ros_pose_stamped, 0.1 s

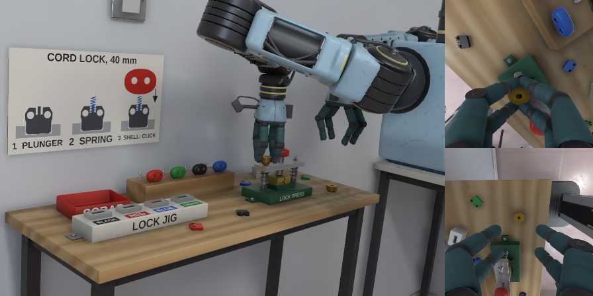R 332 -77 142, 0 0 -100, -100 1 0, 46, tips 19 -31 131, 19 31 131, -19 31 131, -19 -31 131. L 376 144 102, 0 -1 -100, 80 -59 0, 0, tips 19 7 130, 19 -6 130, -19 -7 130, -19 6 130. Base. Camera -417 1114 360, 68 -71 -19, -71 -70 9
right_pose: {position: {x: 0.3317, y: -0.0774, z: 0.1421}, orientation: {x: -0.705, y: 0.709, z: 0.001, w: 0.002}}
right_gripper: {position: 0.0457}
right_thumb: {thumb_x: 0.0187, thumb_y: -0.0312, thumb_z: 0.1310}
right_index: {index_x: 0.0186, index_y: 0.0307, index_z: 0.1313}
right_middle: {middle_x: -0.0186, middle_y: 0.0307, middle_z: 0.1313}
right_ring: {ring_x: -0.0186, ring_y: -0.0311, ring_z: 0.1314}
left_pose: {position: {x: 0.3761, y: 0.1437, z: 0.1025}, orientation: {x: 0.893, y: 0.450, z: -0.002, w: 0.002}}
left_gripper: {position: 0.0000}
left_thumb: {thumb_x: 0.0189, thumb_y: 0.0066, thumb_z: 0.1300}
left_index: {index_x: 0.0186, index_y: -0.0060, index_z: 0.1296}
left_middle: {middle_x: -0.0186, middle_y: -0.0067, middle_z: 0.1299}
left_ring: {ring_x: -0.0186, ring_y: 0.0060, ring_z: 0.1296}
base: {forward: 0.0000, left: 0.0000, turn_left: 0.000}

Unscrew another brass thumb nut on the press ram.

right_pose: {position: {x: 0.3317, y: -0.0774, z: 0.1420}, orientation: {x: -0.705, y: 0.709, z: 0.001, w: 0.002}}
right_gripper: {position: 0.0463}
right_thumb: {thumb_x: 0.0187, thumb_y: -0.0314, thumb_z: 0.1310}
right_index: {index_x: 0.0186, index_y: 0.0302, index_z: 0.1314}
right_middle: {middle_x: -0.0186, middle_y: 0.0311, middle_z: 0.1314}
right_ring: {ring_x: -0.0186, ring_y: -0.0306, ring_z: 0.1314}
left_pose: {position: {x: 0.3762, y: 0.1438, z: 0.1027}, orientation: {x: 0.670, y: 0.742, z: -0.002, w: -0.002}}
left_thumb: {thumb_x: 0.0181, thumb_y: -0.0011, thumb_z: 0.1267}
left_index: {index_x: 0.0186, index_y: 0.0067, index_z: 0.1234}
left_middle: {middle_x: -0.0186, middle_y: 0.0062, middle_z: 0.1235}
left_ring: {ring_x: -0.0186, ring_y: -0.0066, ring_z: 0.1234}
base: {forward: -0.0001, left: 0.0000, turn_left: 0.000}
